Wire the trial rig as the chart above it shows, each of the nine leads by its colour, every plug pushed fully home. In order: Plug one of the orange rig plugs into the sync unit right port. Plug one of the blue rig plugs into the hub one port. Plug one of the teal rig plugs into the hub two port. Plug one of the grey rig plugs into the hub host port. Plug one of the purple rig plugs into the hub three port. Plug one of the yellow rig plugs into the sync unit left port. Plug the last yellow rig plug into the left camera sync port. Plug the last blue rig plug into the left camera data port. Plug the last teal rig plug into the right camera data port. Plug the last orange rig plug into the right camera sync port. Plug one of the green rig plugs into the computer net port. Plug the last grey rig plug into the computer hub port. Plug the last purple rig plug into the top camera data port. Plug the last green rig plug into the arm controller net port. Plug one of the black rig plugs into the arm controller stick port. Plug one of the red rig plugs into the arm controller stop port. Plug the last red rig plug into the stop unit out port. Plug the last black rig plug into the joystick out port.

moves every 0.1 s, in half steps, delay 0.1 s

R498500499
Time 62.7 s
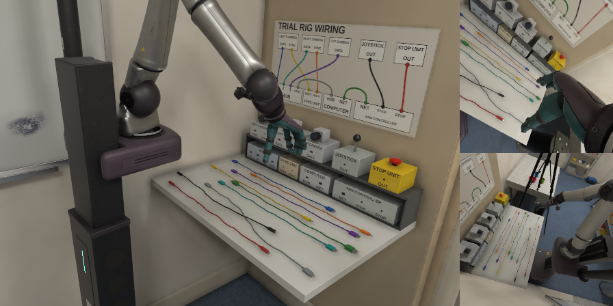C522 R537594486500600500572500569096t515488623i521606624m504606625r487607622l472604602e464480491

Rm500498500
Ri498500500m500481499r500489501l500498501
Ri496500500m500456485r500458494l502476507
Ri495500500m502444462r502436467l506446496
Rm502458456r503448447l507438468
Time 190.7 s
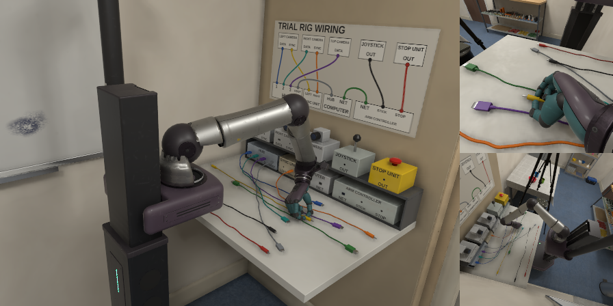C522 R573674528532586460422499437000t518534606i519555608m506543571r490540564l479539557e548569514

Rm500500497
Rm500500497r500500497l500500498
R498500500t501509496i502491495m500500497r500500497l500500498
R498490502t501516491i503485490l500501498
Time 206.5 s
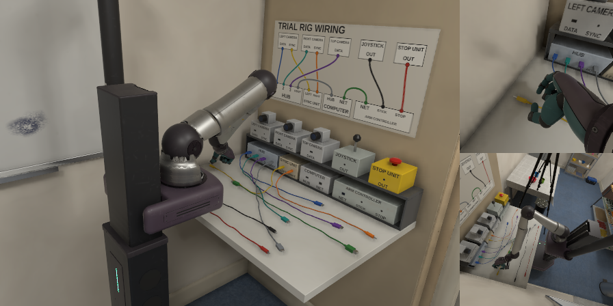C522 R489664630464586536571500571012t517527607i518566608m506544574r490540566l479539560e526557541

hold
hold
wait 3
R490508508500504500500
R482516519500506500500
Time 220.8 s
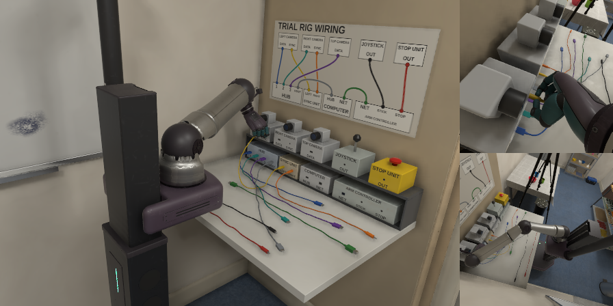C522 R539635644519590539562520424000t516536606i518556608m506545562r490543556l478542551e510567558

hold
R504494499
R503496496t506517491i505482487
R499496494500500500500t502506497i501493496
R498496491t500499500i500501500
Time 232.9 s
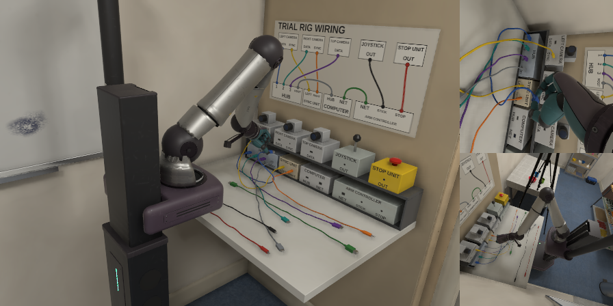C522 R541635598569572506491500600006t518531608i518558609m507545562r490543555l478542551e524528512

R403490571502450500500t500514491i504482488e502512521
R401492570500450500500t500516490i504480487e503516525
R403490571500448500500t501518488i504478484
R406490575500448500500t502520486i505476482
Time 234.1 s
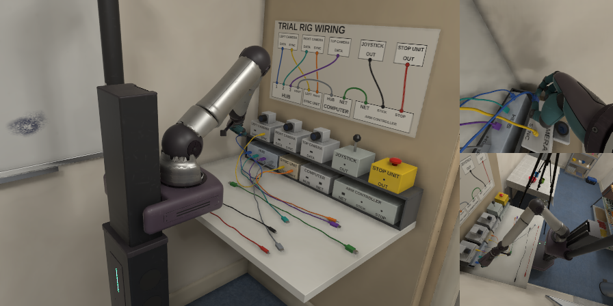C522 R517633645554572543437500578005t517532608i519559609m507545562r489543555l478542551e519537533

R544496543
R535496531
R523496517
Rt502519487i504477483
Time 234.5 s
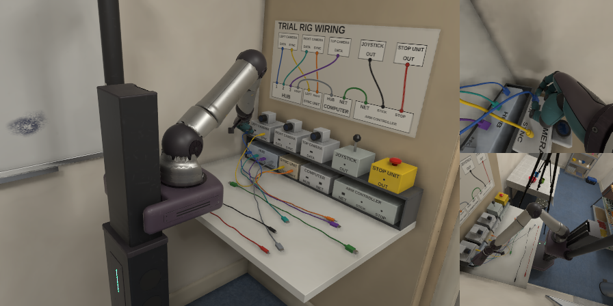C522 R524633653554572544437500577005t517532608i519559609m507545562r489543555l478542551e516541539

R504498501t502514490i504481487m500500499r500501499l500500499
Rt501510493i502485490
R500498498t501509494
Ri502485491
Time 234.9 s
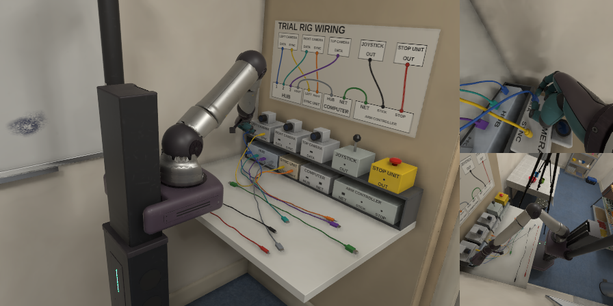C522 R525633654554572544437500577005t517532607i520558609m507545562r490544555l478542550e516541539

hold
Rm500500501r500499501l500499501
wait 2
R506496501504504509500
R511494506507508518500
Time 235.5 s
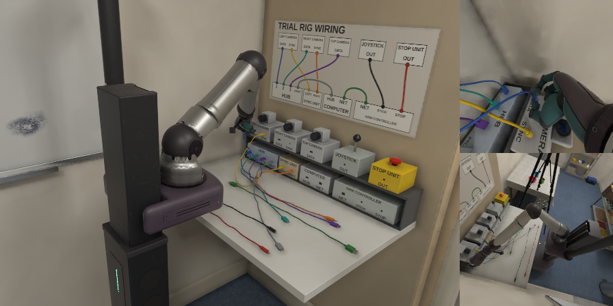C522 R525633654554572544437500577005t517532607i522558609m507545562r490543556l477542551e516541539

R515494507507508518500
R511494506
R507496505
R507496504502500502500
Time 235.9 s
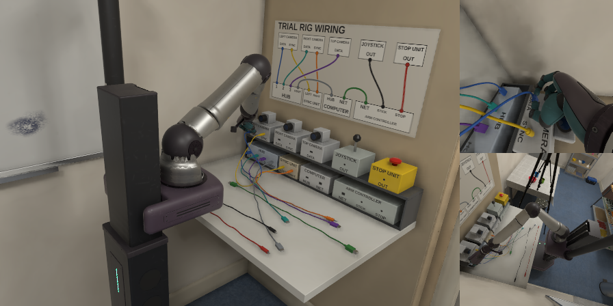C522 R527633655549575544440493579005t517532607i522558609m507545562r490543556l477541551e520544538

R507496504
R508498502
R508498502t502509494l501500500
R508498500
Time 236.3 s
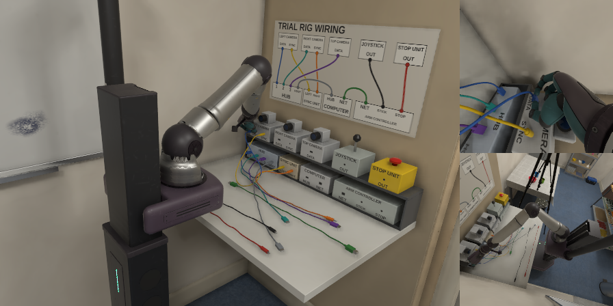C522 R528633656549575545440492579005t517532607i522558609m507545562r490543556l477541551e520545538

R508498500t502512493i500483489
Rt502514492i501481487
Rt502517490i502479485
Rt502519488i504477483
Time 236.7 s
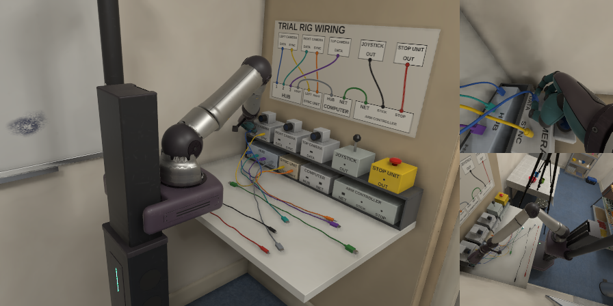C522 R528633656548575545439492579005t518532607i519559609m507545562r490543556l478542551e521545539

Rt502522486i506476482
Rt502523485i506475481
Ri506475480
Ri505475481
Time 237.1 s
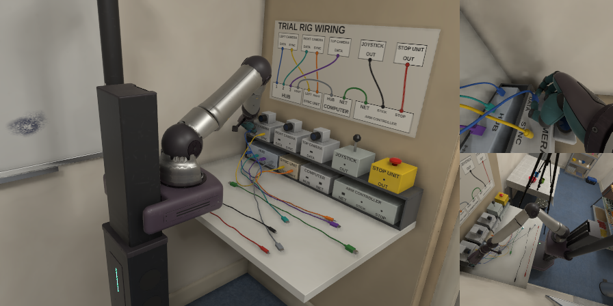C522 R528633656548575545439492579005t519532608i518559609m507545562r490543556l478542551e521545539

hold
hold
hold
R510498500500510500500
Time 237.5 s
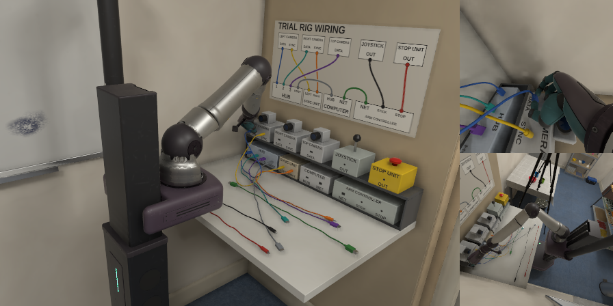C522 R528633656548575545439492579005t519532608i519558609m507545562r490543556l478542551e521545539

R510498502500516498500
R514498503500516498500
R516498501502508498500
R521498498502490500500
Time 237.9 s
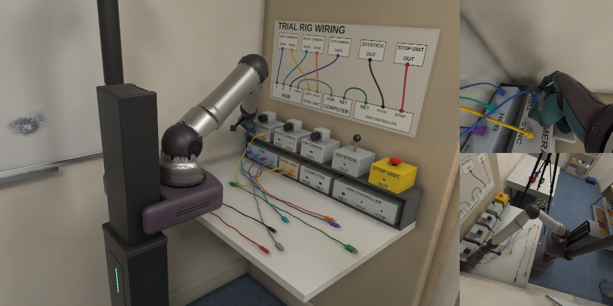C522 R528633657550575542443492582005t519532608i519558609m507545562r490543556l478542551e518544540

R525498495502476500500
R527496495500476500500
R529498500500486498500
R528498503500502498500
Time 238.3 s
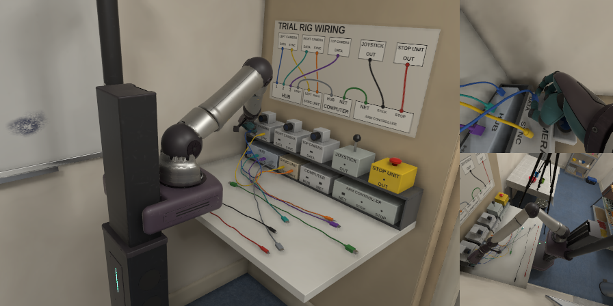C522 R528633656546576547436492576005t519532607i519559609m507545562r490543556l478542551e523547538

R527498505502514498500
R526498505502516498500
hold
Rt499521486i505474480
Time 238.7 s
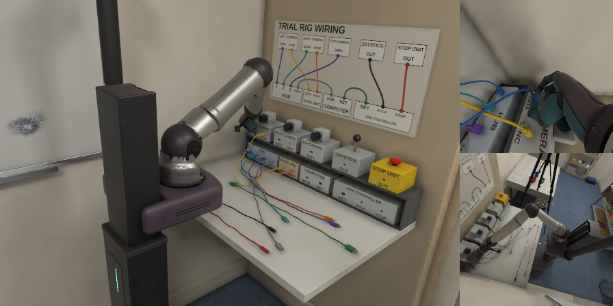C522 R529632657547575546437492577005t521532607i519559609m507545562r490543556l478542551e522547538

hold
R522500500t500522486i505475481
hold
hold
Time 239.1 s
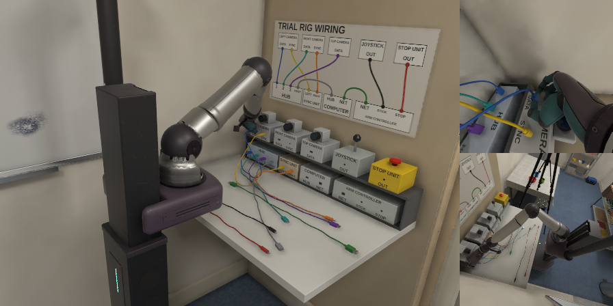C522 R529632657548575545439492578005t520532607i519559609m507545562r490543556l478542551e521546539

hold
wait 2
R520500504500512500500
R519500506500518500500
R517498507
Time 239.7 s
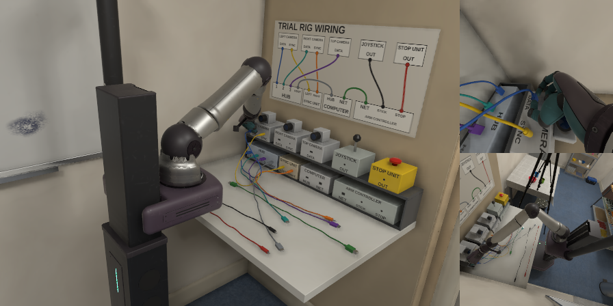C522 R529633657548576544440492580005t520532607i519559609m507545562r490543556l478542551e521546539

R517498505500510498500
R522498502500492498500
R525498499502478498500
R525498497502478498500
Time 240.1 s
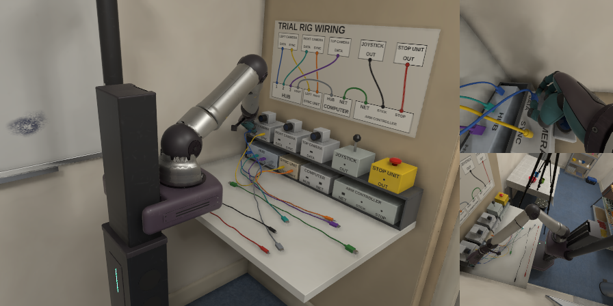C522 R529633657549576543441492580005t521532607i518559609m507545562r490543556l478542551e518545541

hold
R522498502500502498500
R520500504500514500500
hold
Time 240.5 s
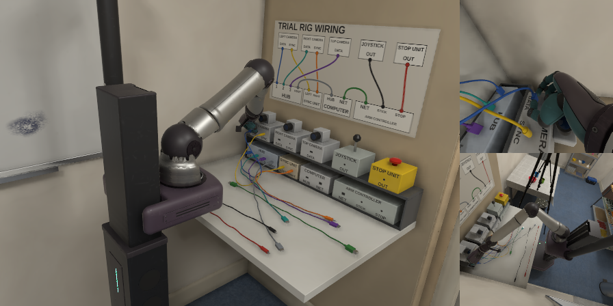C522 R529632657546575547435492576005t521532606i518559609m507545562r490543556l478542551e523547538

R520498504
R520498504502506498500
hold
hold
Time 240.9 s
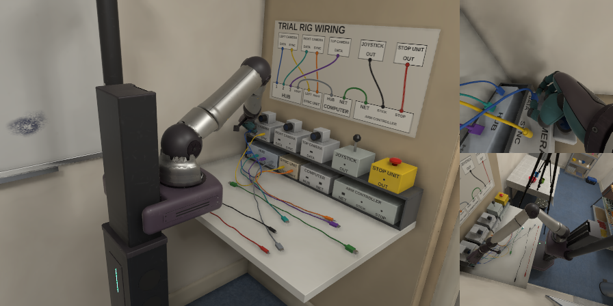C522 R529633657548576545438492578005t521532607i518559609m507545562r490543556l478542551e521546539

R520498502
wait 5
R520498504500512500500
R521498506500518500500
hold
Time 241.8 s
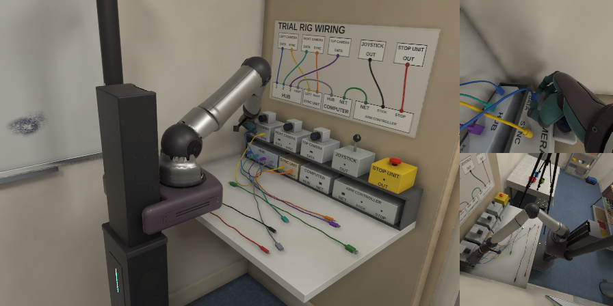C522 R529633657548575545439492579005t521532607i518559609m507545562r490543556l478542551e520546539

R526498505502510498500
R526498501502492498500
R529496498502478498500
R529496496502478498500e543526480
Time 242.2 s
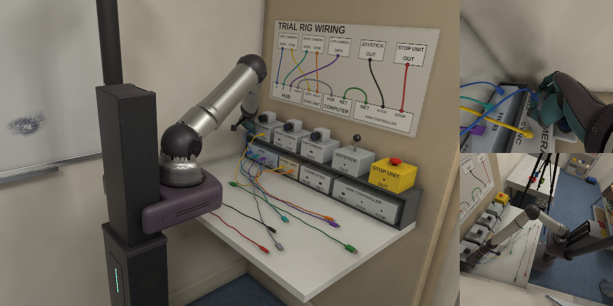C522 R529633657550575543442492581005t522532607i518559609m507545562r490543556l478542551e518545541

Re527518489
R524498501502502500500
R522498504502514500500
hold
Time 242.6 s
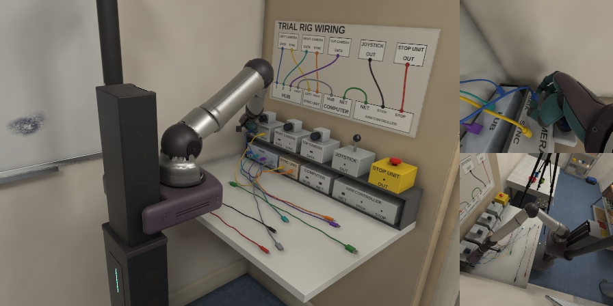C522 R529633657545575548434492575005t522533606i518559609m507545562r490543556l478542551e523547538

R524498505500512498500
R524498503
hold
hold
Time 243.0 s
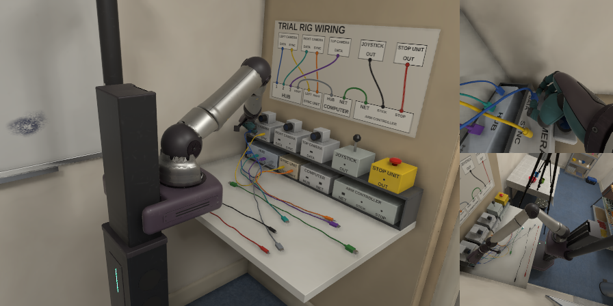C522 R529633657547576545438492578005t522533606i518559609m507545562r490543556l478542551e520546539

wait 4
R522498500
R518498500
R515498499
R513498498
R509498498
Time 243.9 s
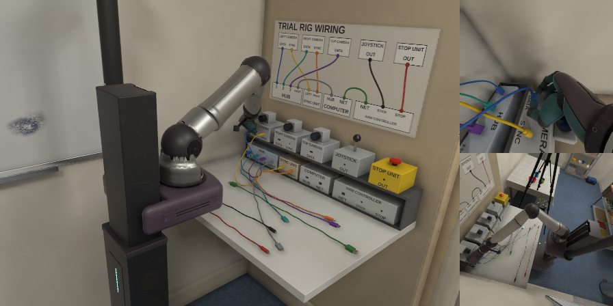C522 R529633657548575545439492579005t522533606i518559609m507545562r490543556l478542551e520546539

R507498497
R505498497
R501498494
R499498494
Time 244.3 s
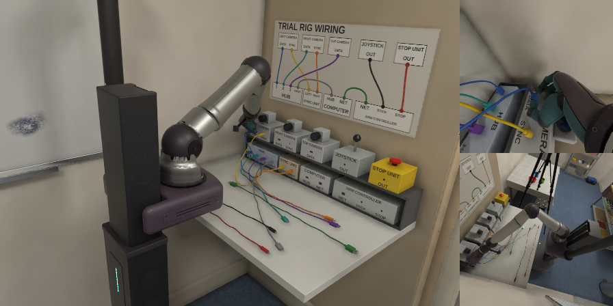C522 R529633657548575545439492579005t522532607i518559609m507545562r490543556l478542551e520545539

R497498493
R497498493
hold
Rt499521486i506476482
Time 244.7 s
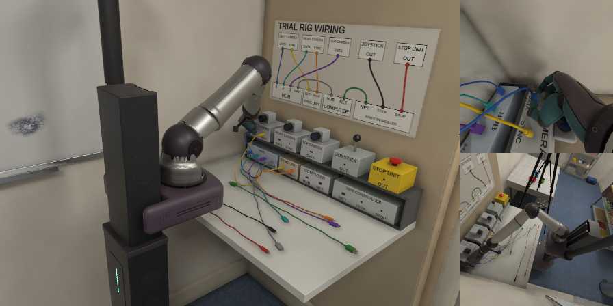C522 R529633656549575544440492579005t522532607i518559609m507545562r490543556l478542551e520545539

Rt498516489i504479486m500500499r500501499l500501499
Rt498512493i504483490m500500498r500501498
Rt497509494i503485492m500500499r500501499
hold
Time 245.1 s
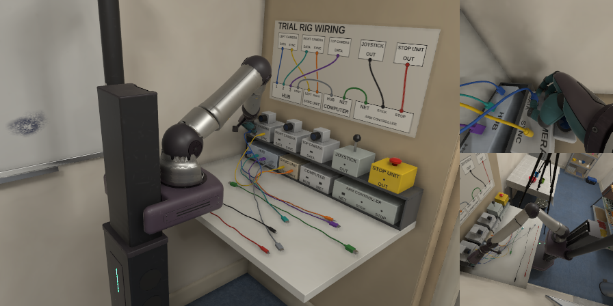C522 R529633656549575544440492579005t521532607i518559610m507545561r490544555l478542550e520545539

Rt498510494m500500501r500500501l501500501
hold
R497498495
R494498491
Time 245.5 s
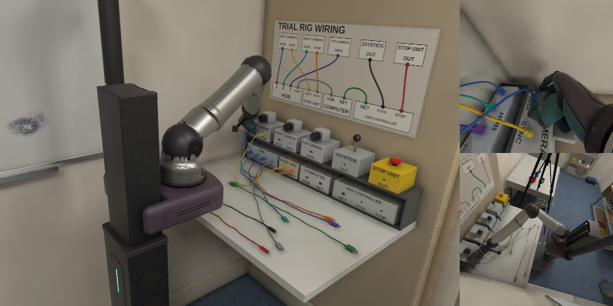C522 R528633656549575544440492579005t520532607i518559610m507545562r490544556l478543551e520545539

R491498486
R489498486
R490498488
hold
